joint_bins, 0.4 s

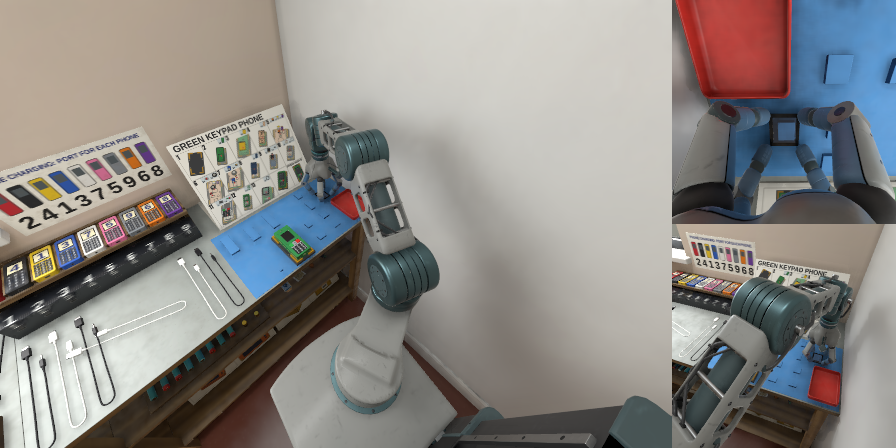R joints 60 -48 48 64 0 68 -65, 630 -247 25, 0 0 -100, 59 81 0, 56, tips 0 -37 157, 37 0 157, 0 37 158, -37 0 158. Torso joints 480. Base. Camera 4 119 667, 54 -37 -76, -57 -82 0

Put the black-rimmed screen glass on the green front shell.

128 128 128 128 128 128 128 70 128 132 128 124 128 128 128 123 128 132 128 128 128 128 128 128
